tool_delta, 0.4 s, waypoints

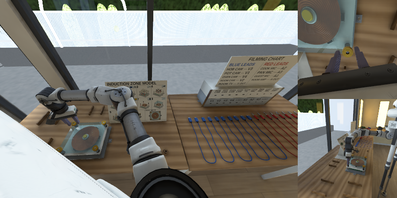R -470 529 353, 0 100 0, -95 0 -31, 37. Base. Camera 632, 0 68 73, 100 0 0

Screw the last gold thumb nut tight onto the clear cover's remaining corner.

R500500500500500428485 B500501500
